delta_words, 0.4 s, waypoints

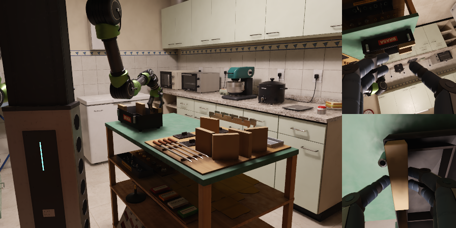R -108 320 1717, -8 99 7, -84 -3 -55, 25, tips 0 -22 145, 12 21 146, -12 20 146. L -601 150 1562, 58 60 55, -44 -34 83, 33, tips 0 26 146, 12 -25 147, -12 -25 147. Base. Camera 440, 0 20 98, 100 2 0

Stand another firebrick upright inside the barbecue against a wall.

R up 2 tipaway 0 open 6t500498500i500503500m500503500 L right 0t500500500i500500500m500500500 B500500500
